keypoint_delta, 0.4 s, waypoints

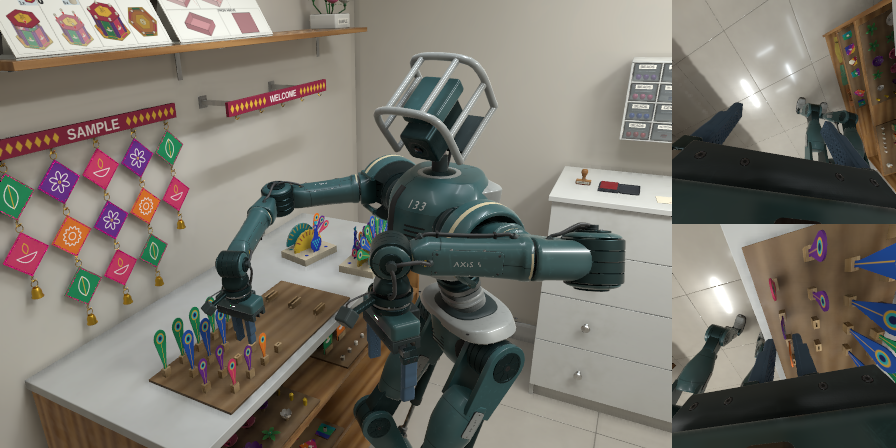R -247 744 1125, 5 100 7, -87 1 49, 24. L 71 551 724, 0 100 0, -36 0 93, 110. Base. Camera 1632, -1 37 93, 100 3 0

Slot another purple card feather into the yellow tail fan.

R500546498499500500499500500 L500500500
